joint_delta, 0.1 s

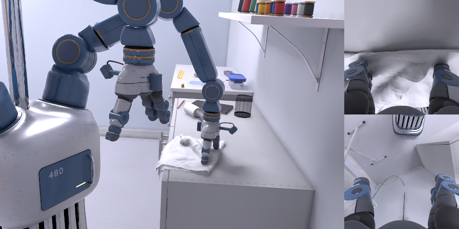R joints -16 32 1 92 -22 63 -61, 490 -80 1121, 0 0 -100, 0 100 0, 115, tips 0 -72 116, 15 70 117, -15 70 117. L joints 23 43 -14 102 -16 26 88, 413 414 871, 0 0 -100, 29 -96 0, 115, tips 0 72 116, 15 -72 117, -16 -71 117. Torso joints 247. Camera 891 -589 1336, -51 81 -29, 84 55 5

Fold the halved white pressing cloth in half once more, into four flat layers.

R500501500498500501500500 L485502479513525485551499t500499501i499501501m499502500
